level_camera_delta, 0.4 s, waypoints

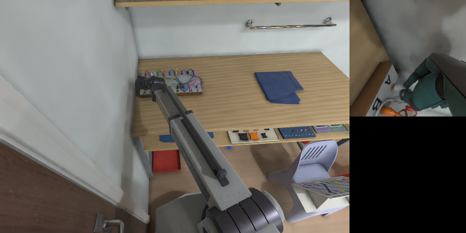R -188 713 766, 8 72 70, -99 0 11, 0, tips 16 44 122, 16 62 122, 6 37 83, -8 29 67, -17 31 59. Base. Head -5 53. Camera 1606, 0 80 60, 100 0 0

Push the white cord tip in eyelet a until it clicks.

R500504500t502522490i503481494m500498496r500500495l500500498 B500500500
